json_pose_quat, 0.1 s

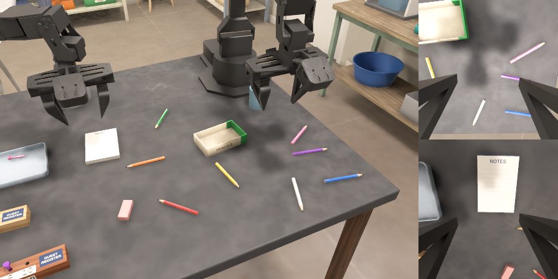R 279 43 113, -5 -1 -100, -3 100 -1, 66. L 398 426 132, -7 1 -100, -1 100 1, 66. Camera 904 111 513, -74 24 -63, 32 95 -2
{"right": {"position": [0.279, 0.043, 0.113], "rotation": [0.026, 0.015, -1.000, 0.004], "gripper": 0.066}, "left": {"position": [0.398, 0.426, 0.132], "rotation": [0.036, 0.005, -0.999, -0.003], "gripper": 0.066}}

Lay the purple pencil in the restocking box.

{"right": {"position": [0.269, 0.018, 0.131], "rotation": [0.025, 0.017, -1.000, 0.000]}, "left": {"position": [0.406, 0.439, 0.127], "rotation": [0.028, 0.101, -0.994, 0.000], "gripper": 0.053}}
